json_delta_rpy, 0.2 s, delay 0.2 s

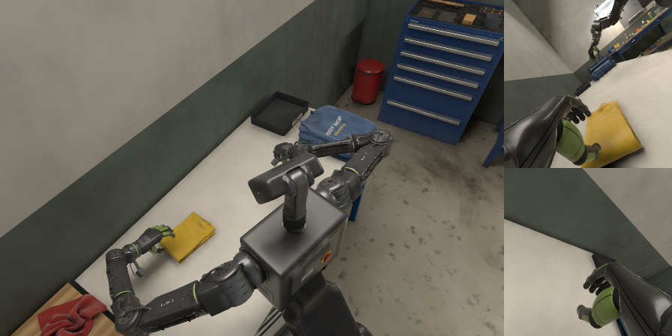R 404 -339 201, 20 -7 -98, 93 -31 21, 31, tips 15 24 124, 21 70 125, 4 70 125, -13 71 122, -28 73 109. L 486 228 93, 7 -52 -85, -10 85 -52, 53, tips 15 -13 124, 21 -81 125, 4 -81 125, -13 -81 122, -28 -83 109. Base. Camera -336 425 1294, 53 -43 -73, -68 -74 -6

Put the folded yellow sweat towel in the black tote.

{"right": {"position": {"x": 0.1, "y": 0.3, "z": 0.1}, "grip": 0.33}, "left": {"position": {"x": -0.2, "y": -0.4, "z": -20.1}, "rotation": {"roll": -2.1, "pitch": -0.4, "yaw": 0.2}, "grip": 0.57}}
